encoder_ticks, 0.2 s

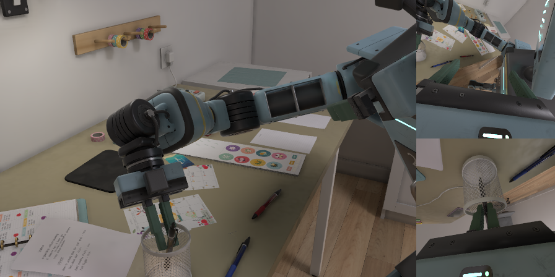R joints 107 21 -57 67 -81 86 121, 626 -55 95, -11 64 -76, -99 -17 0, 10. L joints 108 31 -22 114 -58 88 16, 388 92 380, -18 -87 -45, -91 -2 41, 110. Torso joints 270. Camera 718 470 527, -27 -87 -42, -95 30 0
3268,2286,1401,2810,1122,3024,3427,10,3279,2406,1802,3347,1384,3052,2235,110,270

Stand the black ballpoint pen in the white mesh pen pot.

3267,2286,1400,2810,1122,3024,3426,7,3279,2406,1802,3347,1384,3052,2235,110,270
